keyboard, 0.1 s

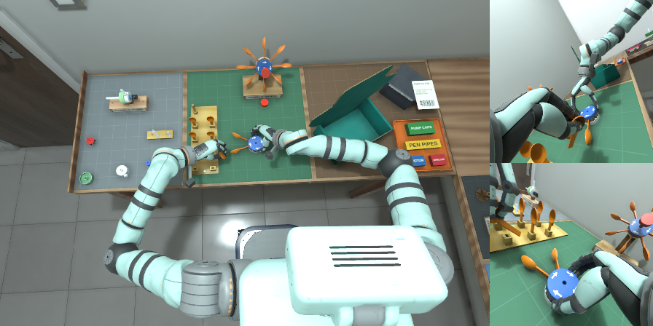R 44 937 338, -36 92 -15, -39 0 92, 49, tips 13 8 105, 18 70 105, 3 68 105. L -72 867 273, 51 86 6, -64 42 -64, 0, tips 12 -32 104, 18 -42 105, 4 -43 105. Base. Camera 967, 0 96 27, 100 0 0

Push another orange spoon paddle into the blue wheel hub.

R> x14 L> d5 f3 s4 i4 e4 j3
